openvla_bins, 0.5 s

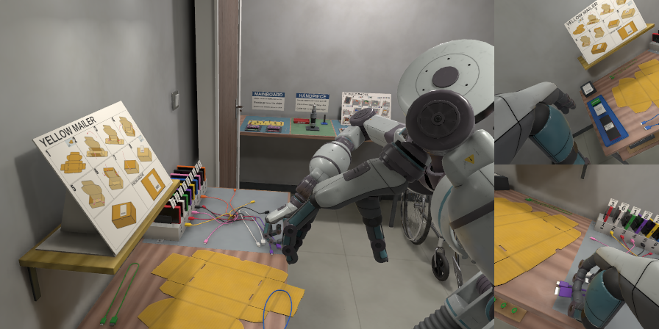R 116 311 1491, -3 99 11, -99 -5 11, 0, tips 28 49 133, 32 64 135, 9 56 78. L 146 140 626, -2 94 35, 100 4 -6, 119, tips 21 14 152, 30 -130 154, 6 -130 154. Base. Camera 825, 2 -94 -35

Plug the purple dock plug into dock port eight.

85 91 134 126 165 141 1 128 128 128 128 128 128 128 128 128 128 128 128 128 128 128 255 128 128 128 128 128 128 128 128 128 128 128 128
